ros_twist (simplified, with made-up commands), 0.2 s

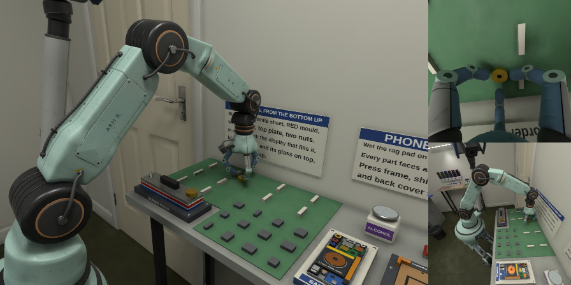R 462 248 15, 0 0 -100, 11 99 0, 39, tips 0 -28 133, 24 14 133, -24 14 133. Base. Camera 147 -530 422, 25 91 -33, 96 -27 0

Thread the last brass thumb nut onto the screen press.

twist: {linear: {x: 0.000, y: 0.001, z: -0.082}, angular: {x: 0.00, y: 0.00, z: 0.00}}
gripper: {position: 0.039}
thumb: {thumb_x: 0.000, thumb_y: 0.000, thumb_z: 0.000}
index: {index_x: 0.000, index_y: 0.000, index_z: 0.000}
middle: {middle_x: 0.000, middle_y: 0.000, middle_z: 0.000}
cmd_vel: {linear: {x: 0.000, y: 0.000}, angular: {z: 0.00}}
